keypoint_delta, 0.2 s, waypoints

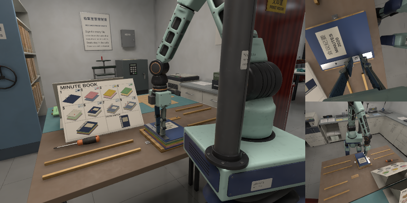R 26 336 733, 0 100 0, 46 0 -89, 26. Base. Camera 411, -1 27 96, 100 3 0

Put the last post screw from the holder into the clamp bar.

R500490500499499500500499500 B500500500
